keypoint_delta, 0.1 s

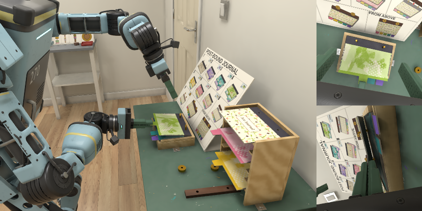R -50 482 782, 98 13 15, -13 99 -1, 1. L 33 345 802, 40 91 6, 15 0 -99, 110. Base. Camera 543, -2 46 89, 100 3 0

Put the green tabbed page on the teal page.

R500503500499504500501496500 B500500500
